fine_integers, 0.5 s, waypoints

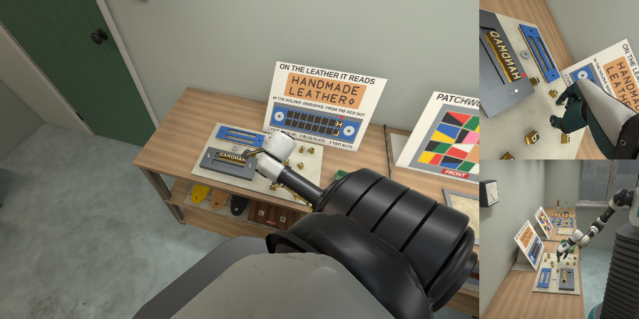R 344 -450 82, -11 -20 -97, 87 -50 0, 15, tips 15 26 124, 15 68 126, 6 44 74, -10 40 66, -22 39 59. Base. Head -38 55. Camera 47 -50 739, 45 -36 -82, -62 -78 0
34398,-44990,8173,26089,15027,-2984,1505,1516,2581,12419,1535,6794,12560,616,4376,7392,-982,3979,6599,-2165,3897,5910,0,0,0,-6713,9564

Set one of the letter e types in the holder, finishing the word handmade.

26448,-52655,6728,21659,16677,-6140,1505,1537,2553,12491,1592,6713,12558,570,4399,7325,-984,3988,6538,-2118,3921,5882,1,1,2,-6713,9564
